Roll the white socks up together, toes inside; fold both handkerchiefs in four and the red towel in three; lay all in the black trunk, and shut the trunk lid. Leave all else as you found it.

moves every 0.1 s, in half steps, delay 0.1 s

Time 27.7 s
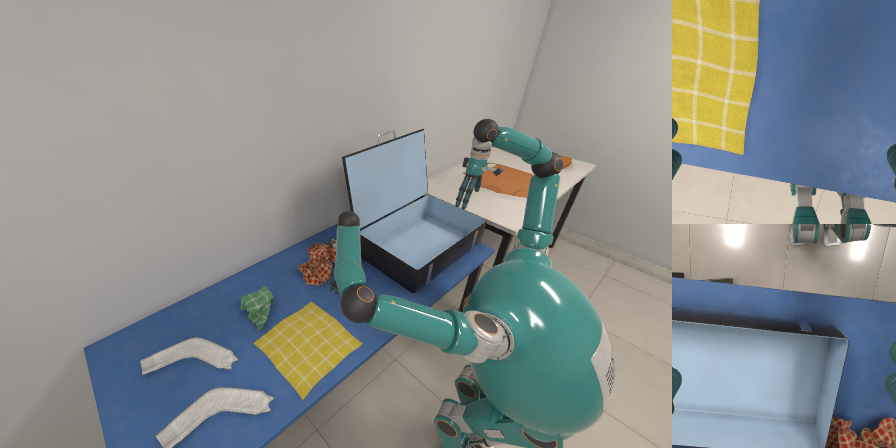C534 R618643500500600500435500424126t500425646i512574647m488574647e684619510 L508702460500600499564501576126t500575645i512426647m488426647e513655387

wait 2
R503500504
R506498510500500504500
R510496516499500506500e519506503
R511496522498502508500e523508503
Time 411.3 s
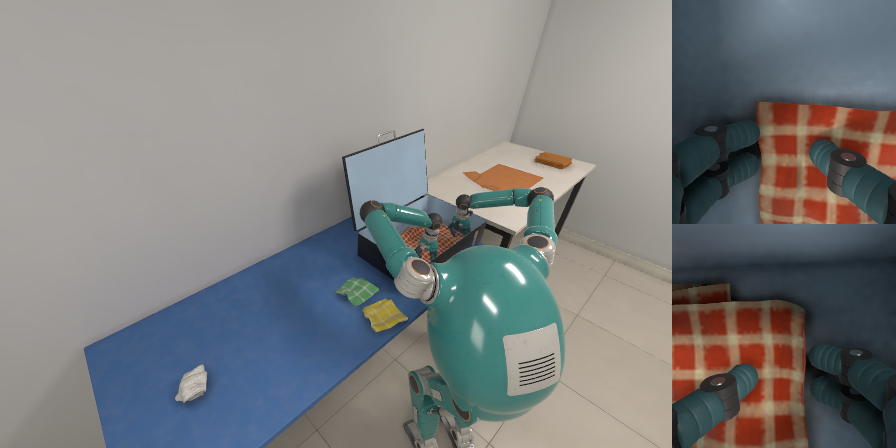C534 R655748580514598516565503424032t500475645i512524647m488524646e710669539 L600749533498600503436497576031t500525646i512477646m488477646e533667513

hold
R499506502t500504500i500494500m500497501 L499508502t500494500i500503501m500504501
L499506502
Rt500504500i500494500 Lt500494500i500504501
R499506502t500504500i500494499m500496500 Lt500494500i500505500m500505500
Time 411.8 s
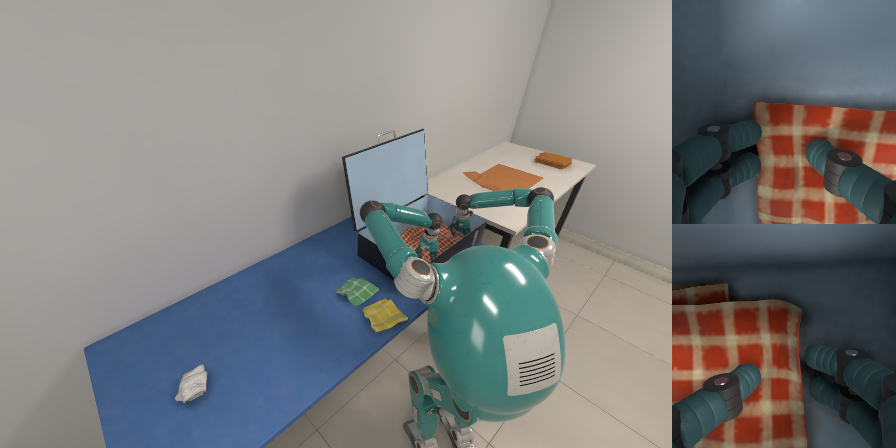C534 R655748580514598516565503424027t500477645i512520647m488523646e710669539 L600749533498600503436497576025t500521646i512478646m488479647e533667513

Rt500504500i500494499 Lt500494500i500505500m500506500
Rt500504500i500494499m500496500 Lt500494500i500505500
Rt500504500i500495500 Lt500494500i500505500m500505500
Rt500504500i500496500m500496500 Lt500495500i500505500m500505500
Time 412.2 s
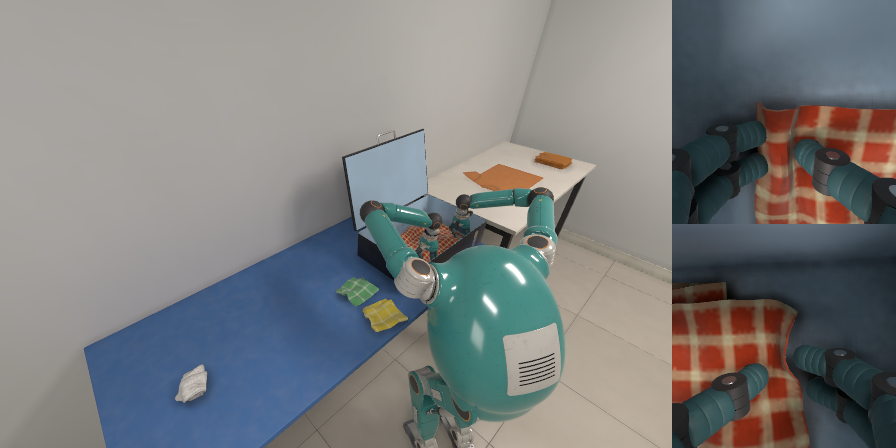C534 R655748580514598516565503424018t500482645i512513646m488521646e710669539 L600749533498600503435497576013t500514646i512483646m488484647e533667513

Rt500504500i500496500 Lt500495500i500505500m500505500
Rt500504500i500496500m500502501 Lt500495500i500505500m500505500
Rt500504500i500496500 Lt500495500i500505500m500505500
Rt500504500i500496500 Lt500495500i500505500m500505500
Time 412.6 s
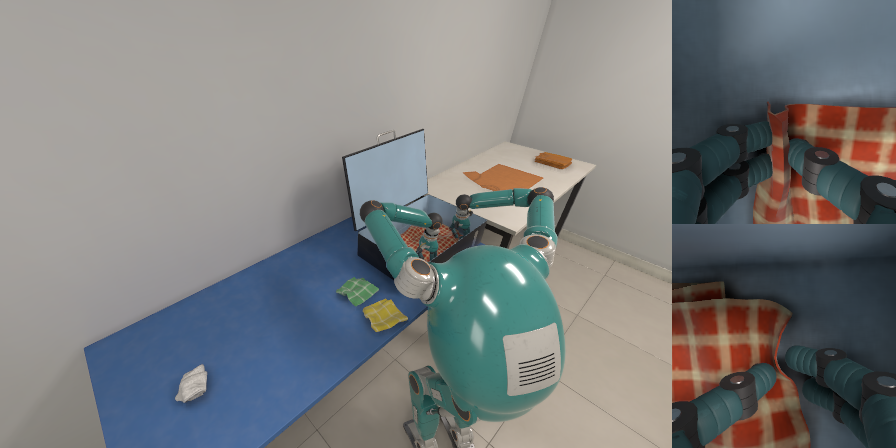C534 R655748580514598516565503424009t500488645i512508646m488519646e710669539 L600749533498600503435496576001t500507645i512489647m488490647e533666513

Rt500504500i500495500 Lt500500499i500505500m500506500
Rt500504500i500495500 L498508499t500500499i500506499m500507499
Rt500504500i500495500 Li500507499m500508499
Rt500504500 L497508501i500507499m500507499
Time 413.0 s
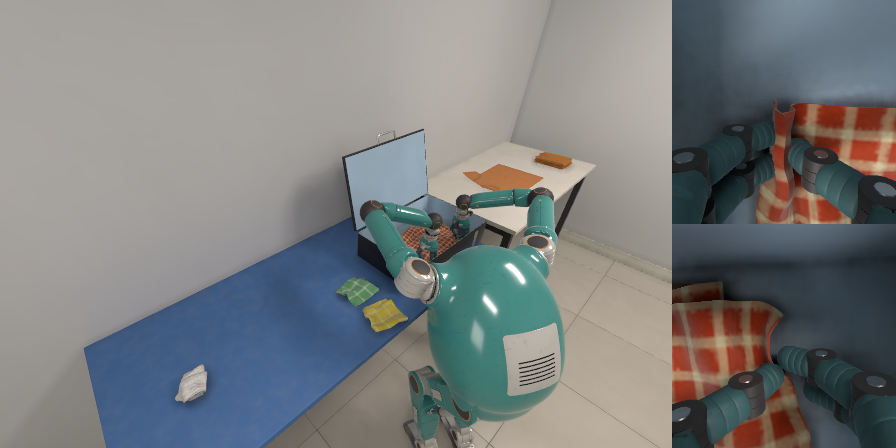C534 R655748580514598516565503424003t500492645i512504647m488520646e710669539 L600749533498600503436497576000t500509646i512491647m488493648e533666513

Rt500505500 Lt500498499i500507499
Rt500505500 Li500503499m500503499
Rt500507497i500492497m500496500 Lt500483492i500512494m500513493
Rt500518489i500483491m500485496 Lt500472484i500521488m500522487
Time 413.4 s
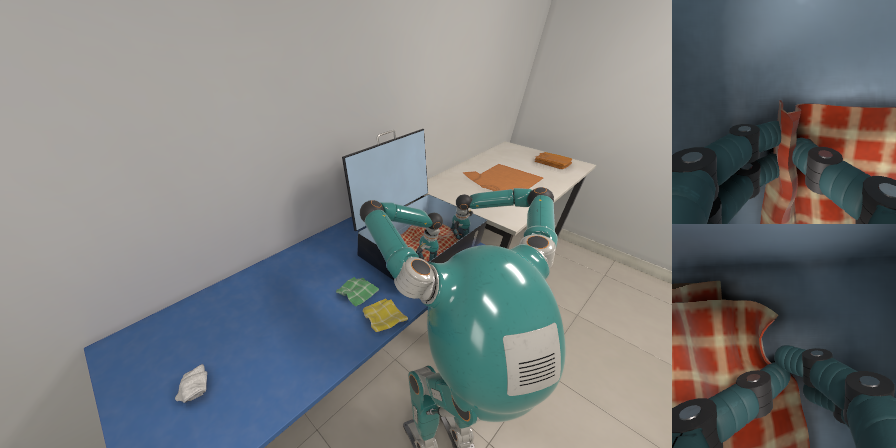C534 R655748580514598516565503424000t500496646i512502647m488520646e710669539 L600749533498600503436497576000t500511646i512494648m488495648e533666513

Rt500528480i500475485m500476491 Lt500465477i500527484m500529483
Rt500528479i500474483m500478490 Li500527484
Rt500522484i500477486m500487494
Rt500515490i500485491m500491496 Lm500528483
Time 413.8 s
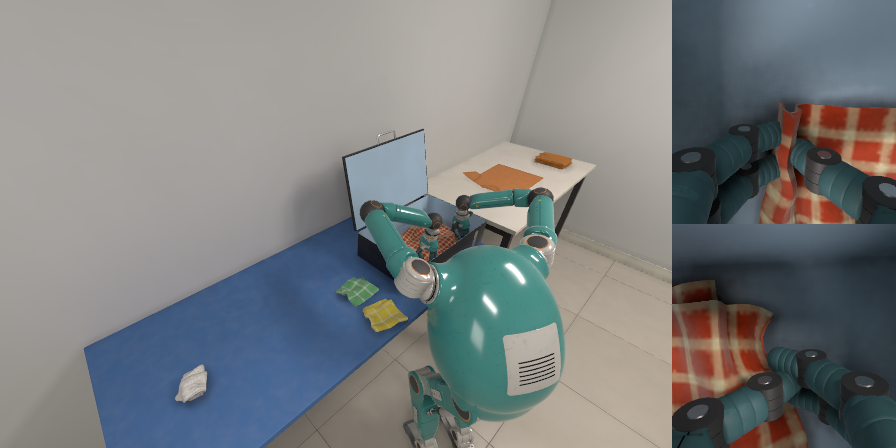C534 R655749580514598516565503424000t500505641i512496644m488508643e710669539 L600749533498600503436497576000t500510646i512494647m488495647e533666513

Rt500515489i500487492m500489495
Rt500518486i500484490m500486494
R500496500t500519485i500484489m500485493
R499482502t500508493i500494495m500492497
R498466504t500485502i500516502m500506501 L498504499
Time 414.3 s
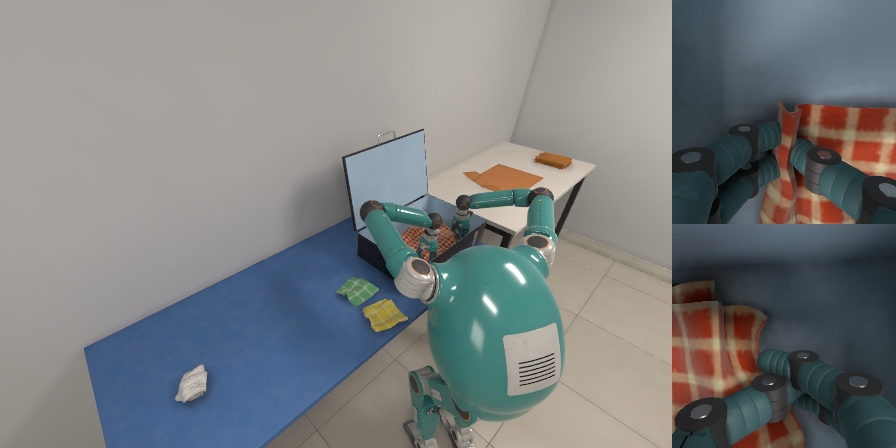C534 R655748580514598516565503424000t500507640i512493642m488508643e710669539 L600749533498600503435497576000t500510646i512494647m488495647e533666513

R496458503t500474505i500525504m500516504 L498502499
R494460503499500502500t500470506i500530505m500516504 L496500498
R492466503495500504500 L492496494
R489472499492500507500 L490494488
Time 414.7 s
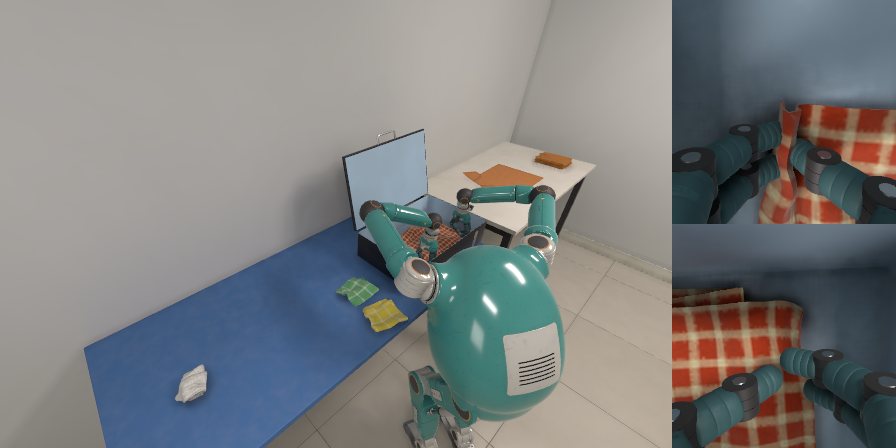C534 R654740581513598516565504424017t500484644i512513645m488522646e711666538 L599749533498600503436497576000t500510646i512494647m488495647e533666513

R485478494488500510500t500494501e499488497 L486494484
R484484492485502512500i500503500 L482496477
R484486492484502514500t500499500 L481496476
R484488492484500514500 L482496479
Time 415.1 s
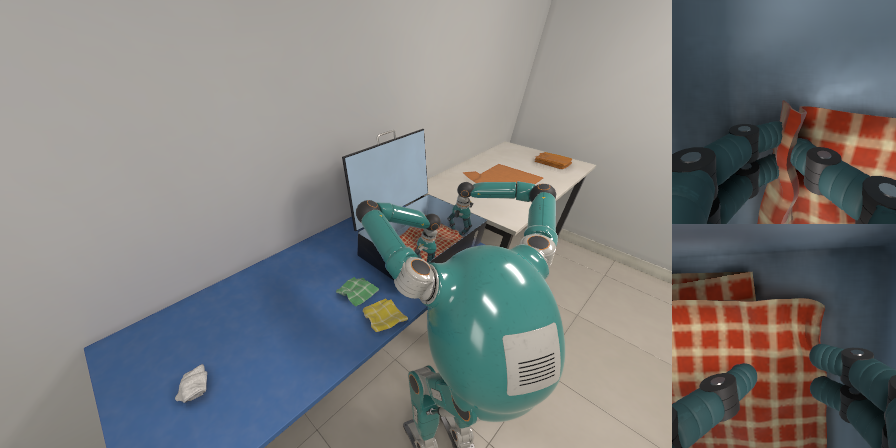C534 R651735580505600506564501424033t500474646i512524647m488524647e710664538 L596748529498600503435497576000t500510646i512495647m488495647e529665511

R489494494 L489498487
R496498498496500503500
hold
hold
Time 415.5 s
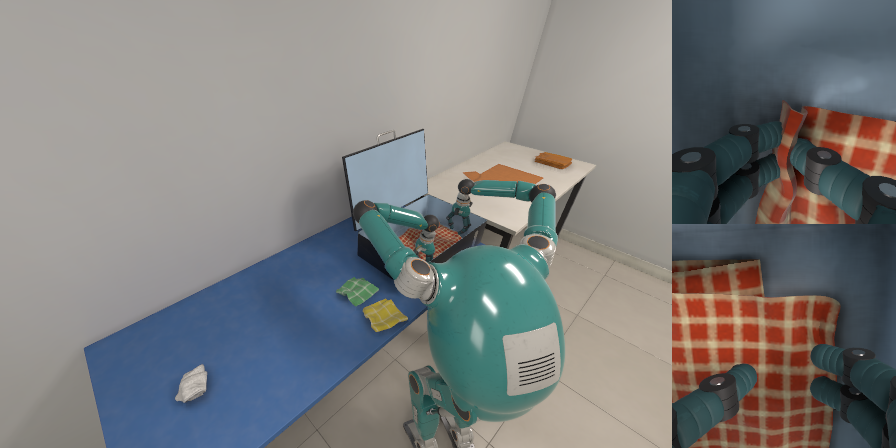C534 R649734578500600500564500424034t500474646i512525647m488524647e710665538 L594747527498600503436497576000t500510646i512495647m488495647e526664509

hold
hold
R505514494t500502500i500498500m500498500
R508526489t500504499i500497499m500497499
R511530488t500514496i500490497m500489497
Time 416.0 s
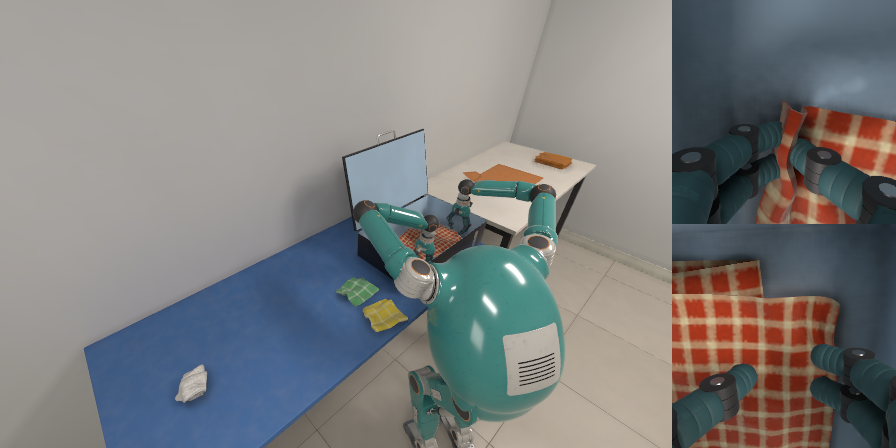C534 R649735578500600500564500424033t500474646i512525647m488524647e711665538 L594747527498600503436497576000t500510646i512495647m488495647e527664509

R508528489t500504499i500497499m500496499
R508528489t500511497i500491498m500490498
R506528492t500495503i500503502m500504502
R503528495t500494502i500503502
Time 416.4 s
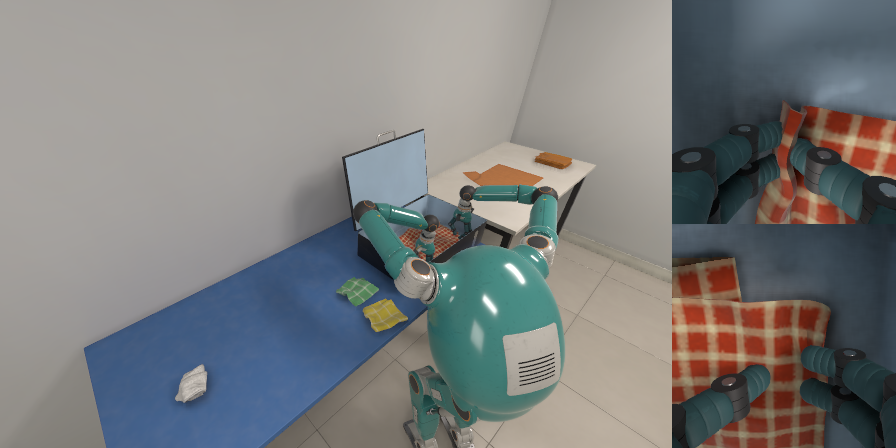C534 R651741575500600500564500424016t500484643i512518645m488516645e713667537 L594747527498600503436497576000t500510646i512495647m488495647e527665509

R502530496
R502530496
R504528497m500501500
R503516499
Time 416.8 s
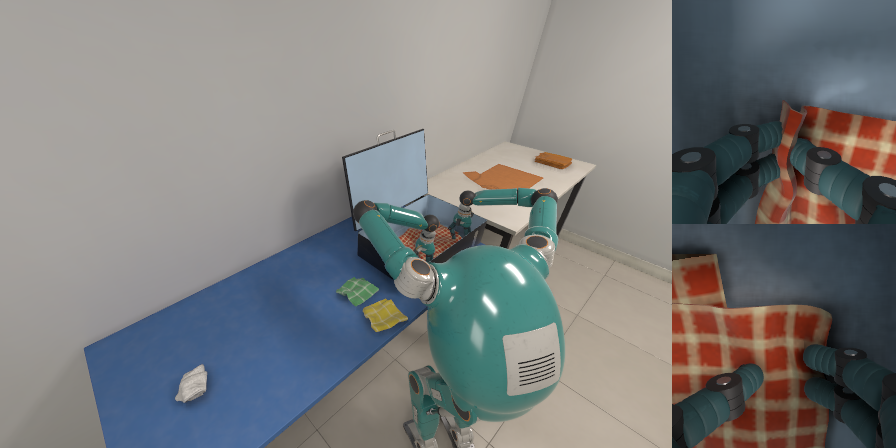C534 R652748574500600500564500424026t500478645i512520647m488521647e713670537 L594747527498600503436497576000t500510646i512495647m488495647e527665509

R500506500
Ri500501500
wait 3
R500504500t500504500i500497500m500497500
Ri500496500m500496500
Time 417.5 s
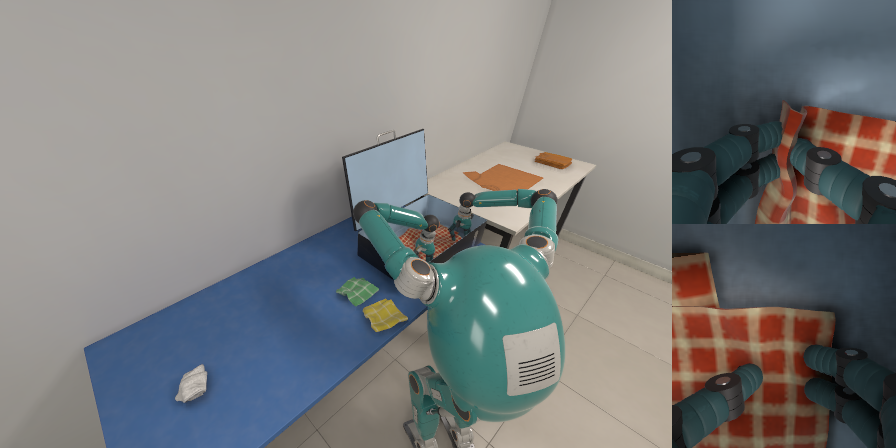C534 R652749574500600500564500424026t500478645i512520646m488521646e713670537 L594747527498600503436497576000t500510646i512495647m488495647e527665510

Rt500504500i500496500m500496500
Rt500504500i500496500m500496500
Rt500504500i500496500m500496500
Rt500504500i500496500
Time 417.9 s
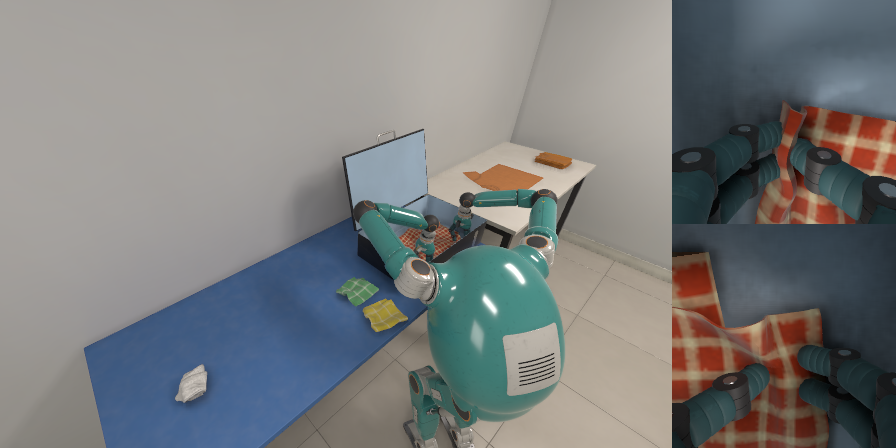C534 R652749574500600500564500424016t500483645i512516646m488516646e713670537 L594747527498600503436497576000t500510646i512495647m488495647e527665510

Rt500504500i500496500m500496500
Rt500504500i500496500
Rt500504500i500496500m500496500
Rt500504501i500496501
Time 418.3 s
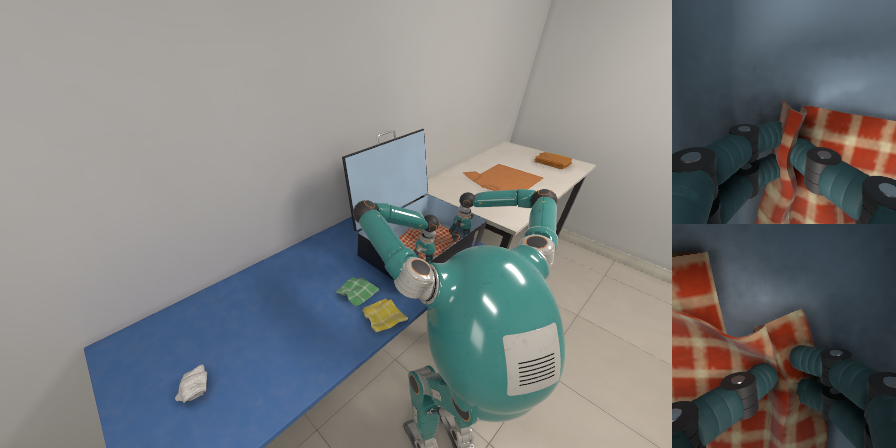C534 R652749574500600500564500424007t500487645i512511646m488512646e713670537 L594747527498600503436497576000t500510646i512495647m488495647e527665510

Rt500504500i500496500m500496500
Rt500505500i500495500
Rt500505500i500495500m500496500
Rt500505500i500495500m500496500
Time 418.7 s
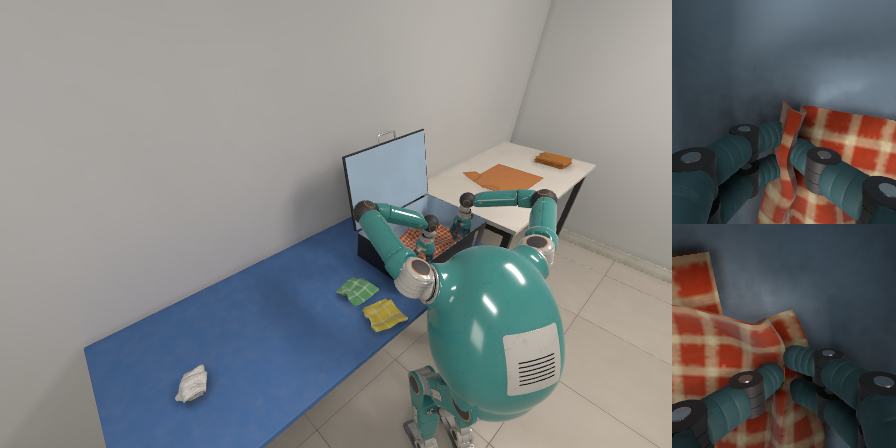C534 R652749574500600500564500424000t500491646i512508647m488509646e713670537 L594747527498600503436497576000t500510646i512495647m488495647e527665510

Rt500506500i500494500m500495500
Rt500501499i500493499m500495500
Ri500498499m500494500
Rm500493499
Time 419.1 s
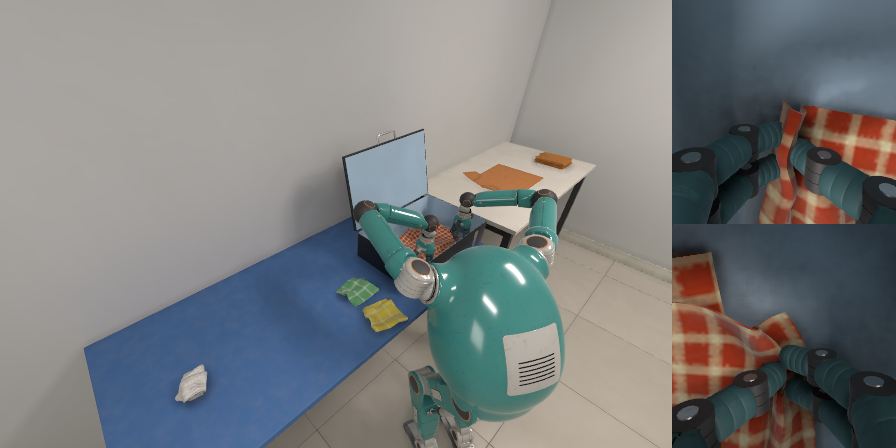C534 R652748574500600500564500424000t500492647i512505648m488507647e713670537 L594747527498600503436497576000t500510646i512495647m488495647e527665510

Rt500510496i500493497m500494497
Rt500523489i500483492m500486492
Rt500533479i500475486m500477486
Rt500534476i500474484m500474484
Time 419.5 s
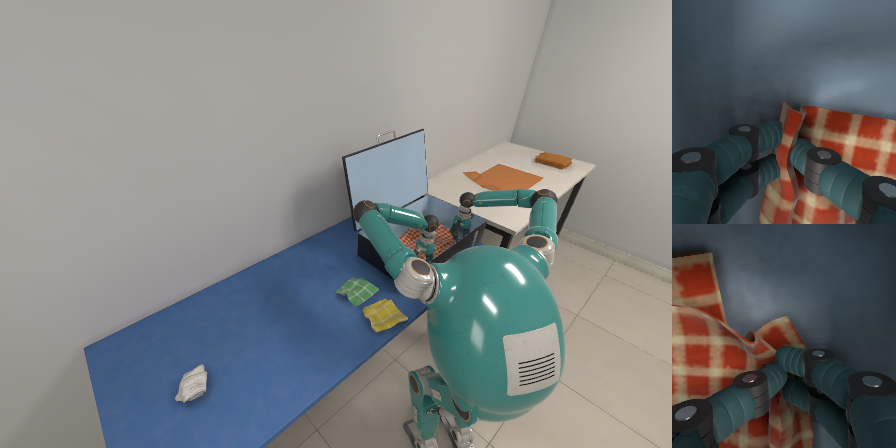C534 R652748574500600500564501424000t500494646i512502647m488505647e713670537 L594747527498600503436497576000t500510646i512495647m488495647e527665510

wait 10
R501504498
hold
hold
R499484502 L500488500498500499500
R496466503 L499472502496500498500e495482493
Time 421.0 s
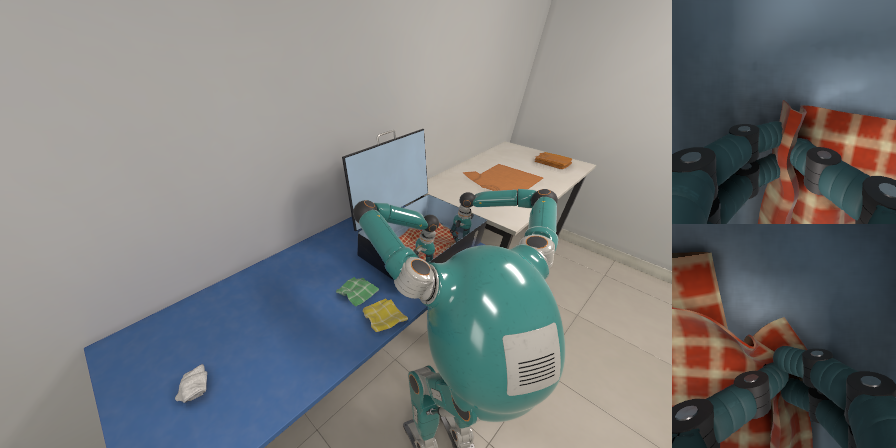C534 R652748574500600500564500424000t500496645i512500645m488504646e714670537 L594747527498600502436497576000t500510646i512495647m488495647e527665510

R495452506t500528480i500484489m500475485 L497460505497500496500e492476489
R495446506e495474497 L497456505496500498500e492474489
R494442508 L495448506
R490438511 L493440510
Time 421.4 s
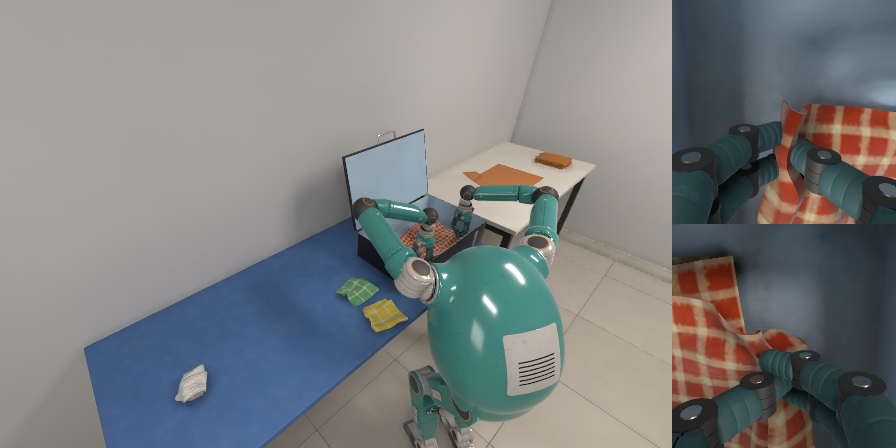C534 R651738575500600500564500424000t500498644i512494642m488505646e713667537 L594738527500600500435500576000t500510646i512495647m488495647e525660508

R491438509 L490440511
R491440509 L493442510
R495464504 L495464504
R499488502 L499488502
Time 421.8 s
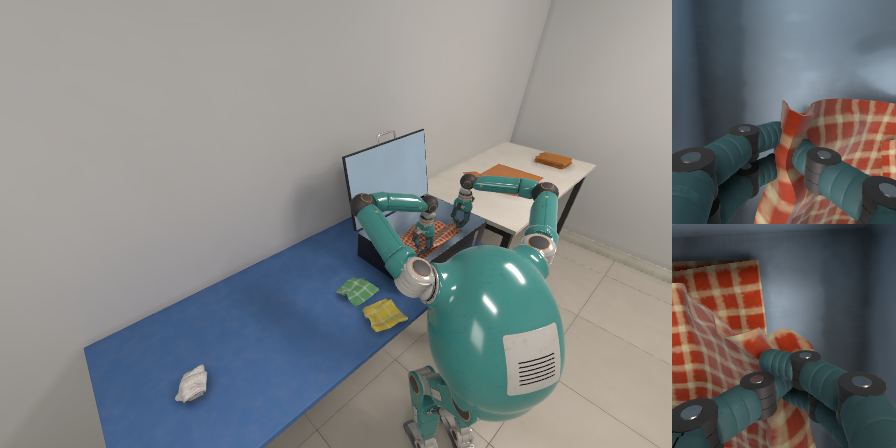C534 R649725577500600500564500424000t500498644i512494642m488505646e711661537 L592725529500600500435500576000t500510646i512495647m488495647e523654504

hold
hold
hold
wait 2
R498528504 L500528500
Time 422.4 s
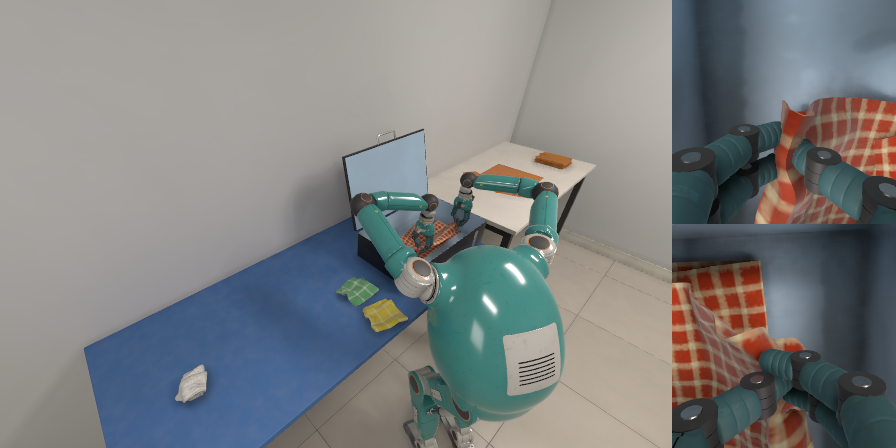C534 R649725578500600500564500424000t500498644i512494642m488505646e711661537 L592725530500600500435500576000t500510646i512495647m488495647e523654504

R495556506 L500554500
R495566506 L501562498
R497558505 L501556498
R499552502 L503548495
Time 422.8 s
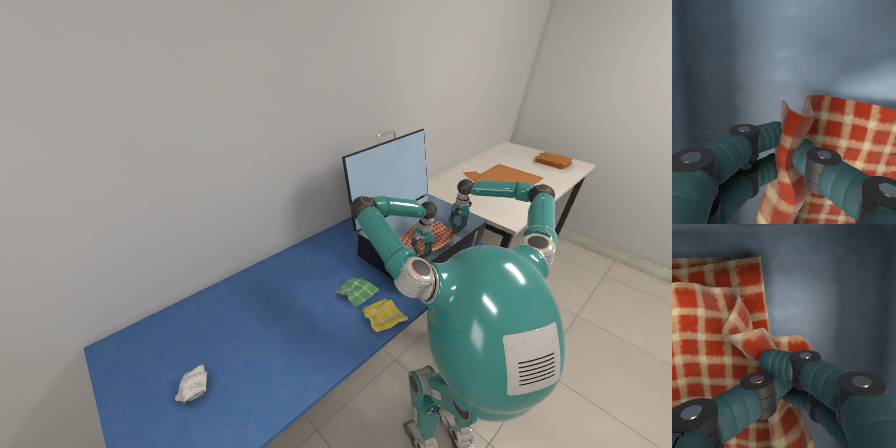C534 R648735579500600500564500424000t500498644i512494642m488505646e710665538 L592736530500600500435500576000t500510646i512495647m488495647e524658506

R500550500e495516506 L506540492
R500546500e497514505 L506534492501500498500
R503542499t500527480i500485490e498512504 L505532494
R501526498t500517488i500495495m500485491 L505520496
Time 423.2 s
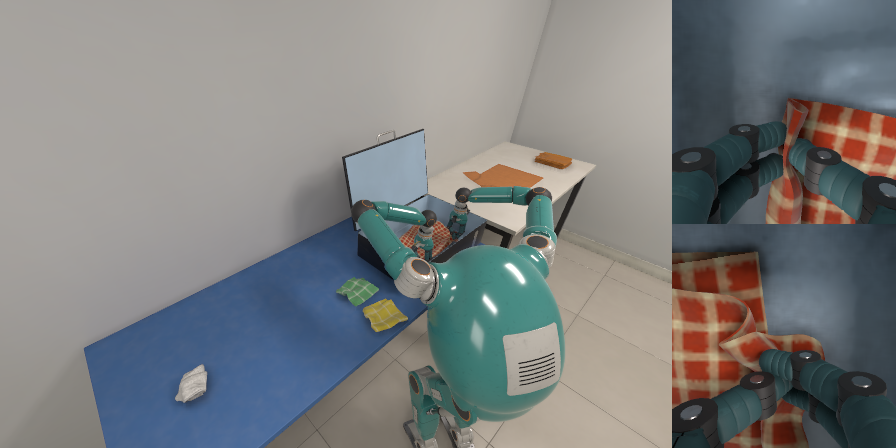C534 R648746579500600500564500424000t500498644i512494642m488505646e709669540 L593744528500600500435500576000t500510646i512495647m488495647e525663508

Rt500495498i500515502m500504498
Rt500478501i500522503m500518500
Rt500475503i500527504m500520501
Rt500476505i500524506m500517502
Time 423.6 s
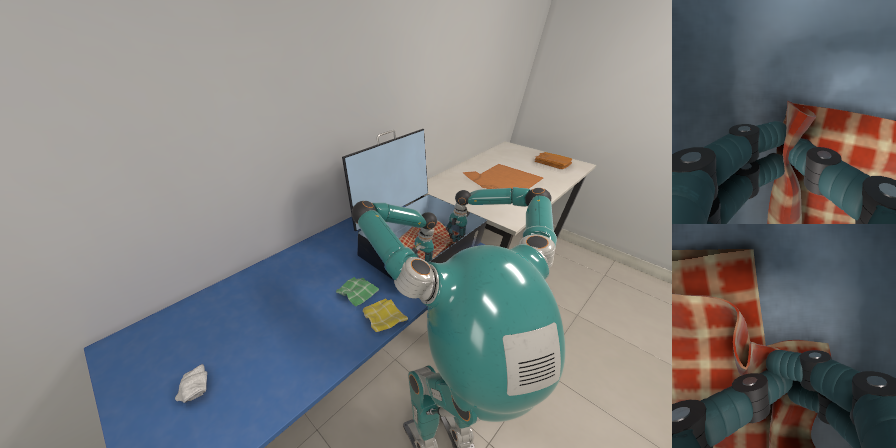C534 R648748578500600500564500424002t500490642i512503642m488514645e709670540 L594746528500600500435500576000t500510646i512495647m488495647e525665509

Rt500489502i500514503m500507501
Rt500497500
Rt500499500
Rm500499500
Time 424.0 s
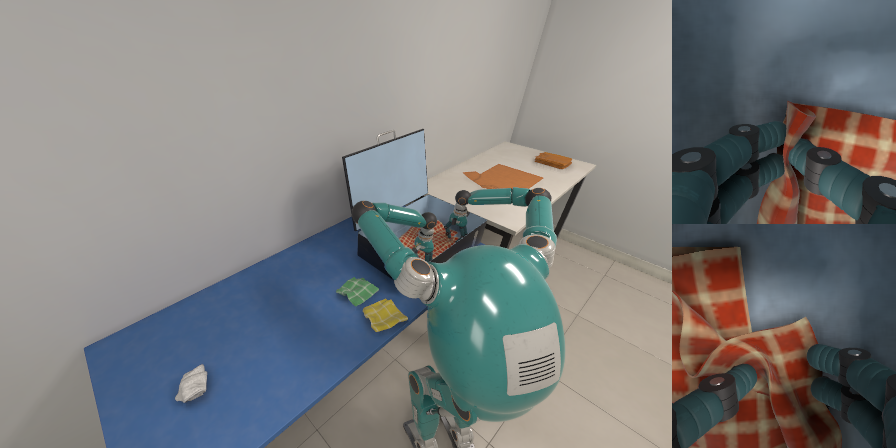C534 R648748578500600500564500424033t500474645i512523647m488524647e709670540 L594746528500600500435500576000t500510646i512495647m488495647e525665509

Rt500500501i500501500
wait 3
R503486499 L500504500
R505470496 L500506500
R506460492 L500506500
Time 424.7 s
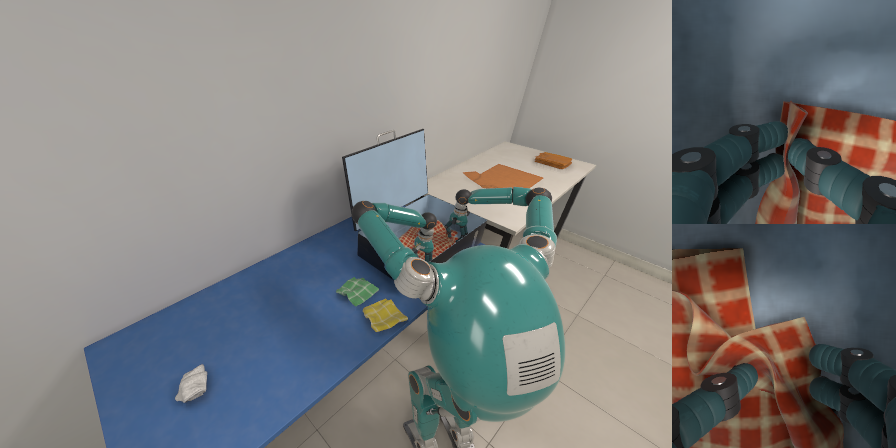C534 R648746578500600500564500424032t500474646i512524647m488524647e709670540 L594746528500600500435500576000t500510646i512495647m488495647e525665509

R506462492 L500506500
R505478496
L500502500
hold
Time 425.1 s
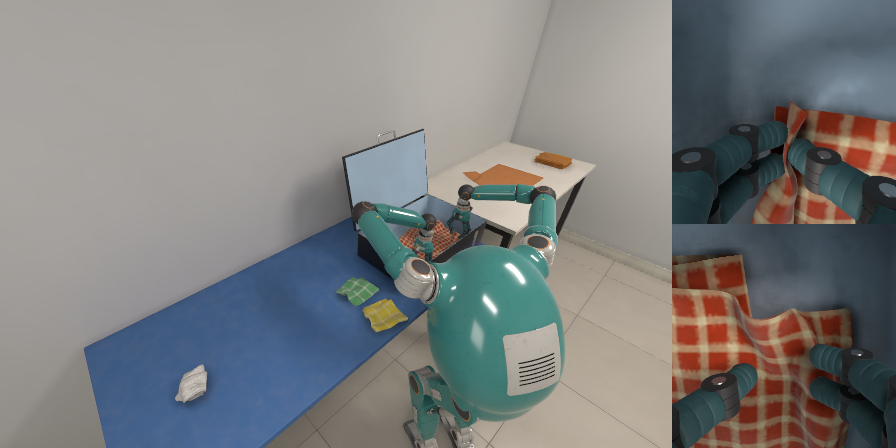C534 R649740577500600500564500424033t500474646i512524647m488524647e711667538 L594747528500600500435500576000t500510646i512495647m488495647e525665509

hold
R505502494t500504499i500498500m500498500
R510504489t500511497i500492498m500493498
R512504486t500505498i500497499m500497499
R511504488t500510497i500492498m500492498
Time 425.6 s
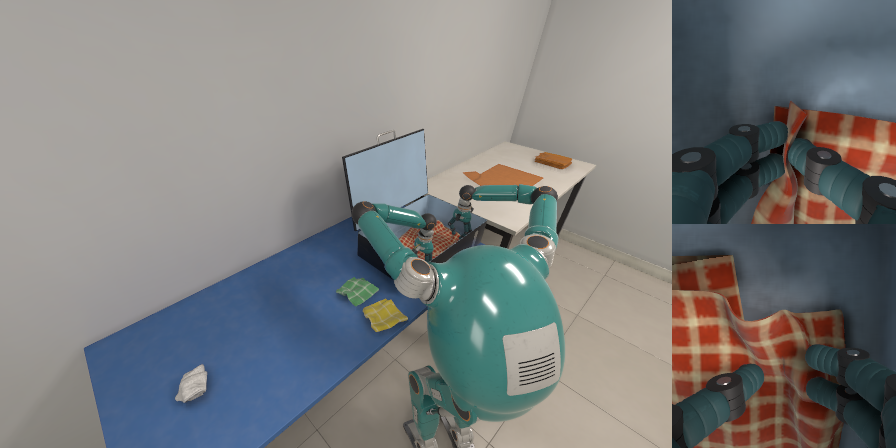C534 R651740576500600500564500424022t500481644i512520646m488520646e712667537 L594747528500600500435500576000t500510646i512495647m488495647e525665509

R508504493t500496501i500502501m500502501
R504502497t500495502
hold
hold
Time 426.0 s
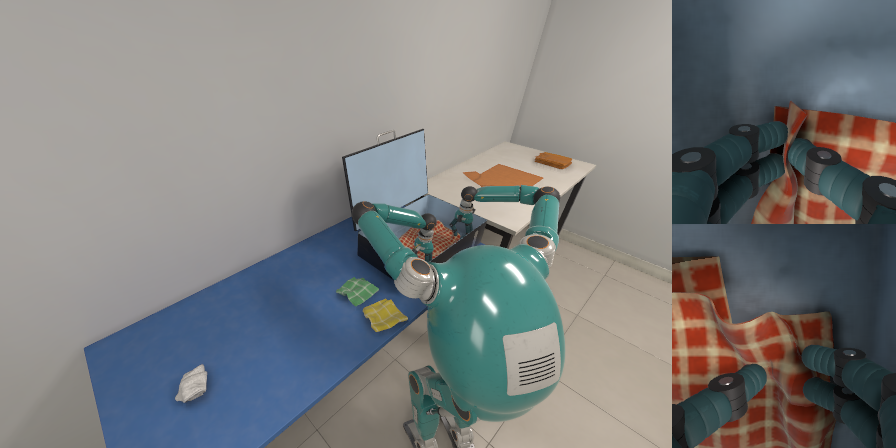C534 R652741574500600500564500424025t500479645i512520646m488521646e714667536 L594747528500600500435500576000t500510646i512495647m488495647e525665509

R500510500
R500522500
R500528500
R500526500
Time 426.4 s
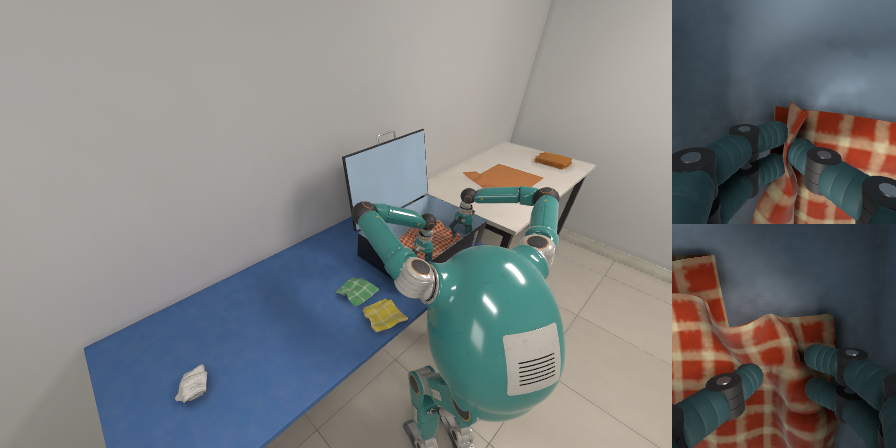C534 R652744574500600500564500424026t500478645i512521647m488521646e714668536 L594747528500600500435500576000t500510646i512495647m488495647e525665509

R500526500
R500524500
R500514500
hold
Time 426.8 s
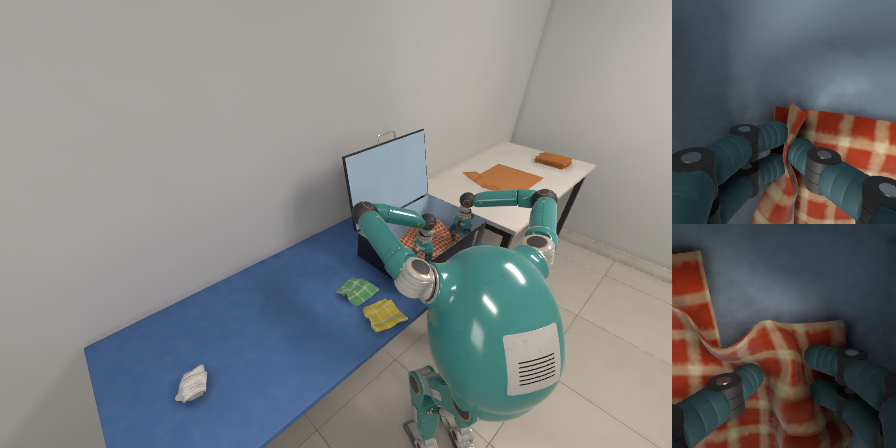C534 R652749574500600500564500424026t500478645i512521647m488521646e714670537 L594747528500600500435500576000t500510646i512495647m488495647e525665509

hold
Rt500505500i500495500m500495500
hold
R503504499t500505500i500495500
Rt500505500i500495500m500496500
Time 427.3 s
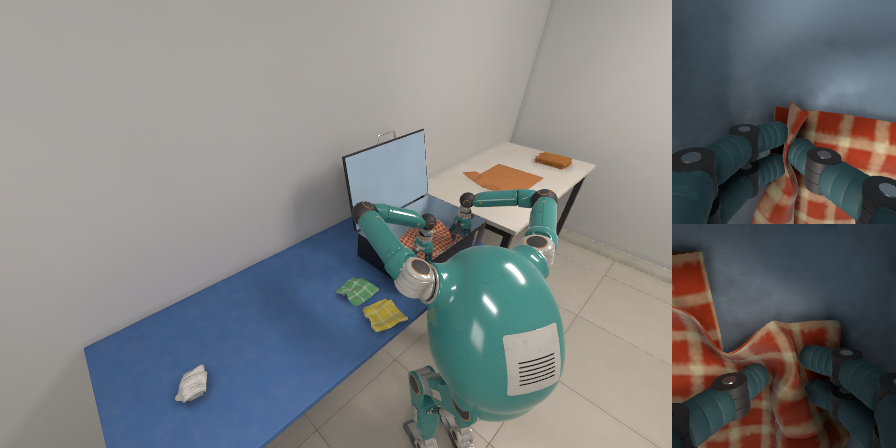C534 R652749574500600500564500424018t500482645i512517646m488517646e714670537 L594747528500600500435500576000t500510646i512495647m488495647e525665509

Rt500505500i500496500m500496500
R500504500t500504500i500496500m500496500
Rt500504500i500496500m500496500
Rt500504500i500496500m500496500
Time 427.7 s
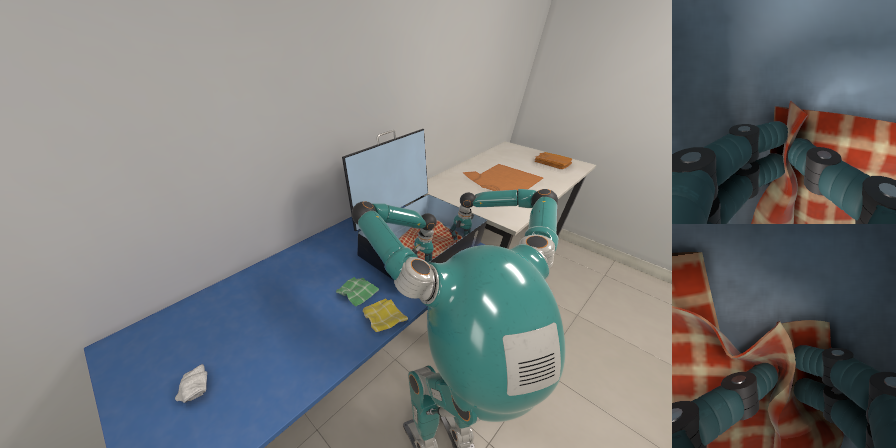C534 R652749574500600500564500424008t500488645i512512646m488513646e714670537 L594747528500600500435500576000t500510646i512495647m488495647e525665509

Rt500504500i500496500m500496500
Rt500504500i500496500m500496500
Rt500505500i500495500m500496500
Rt500505500i500495500m500495500
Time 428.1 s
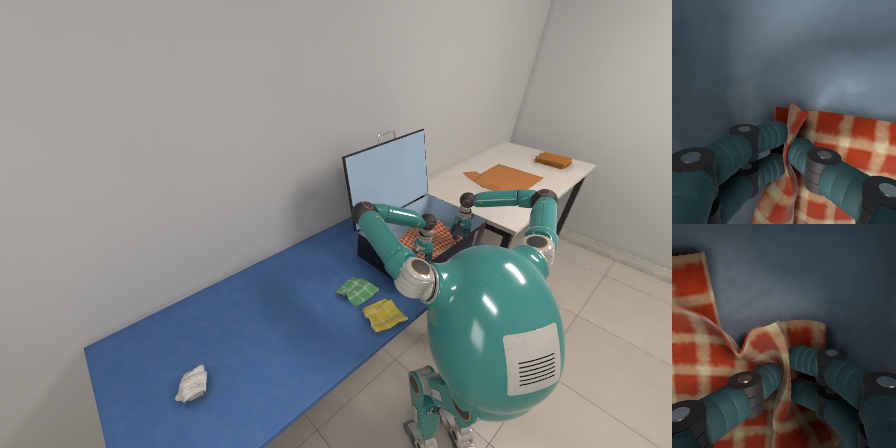C534 R652749574500600500564501424002t500490646i512509647m488509647e714670537 L594747528500600500435500576000t500510646i512495647m488495647e525665509

Rt500500499i500494500m500495500
Rt500500499i500493499m500494499
Ri500493499m500493499
hold
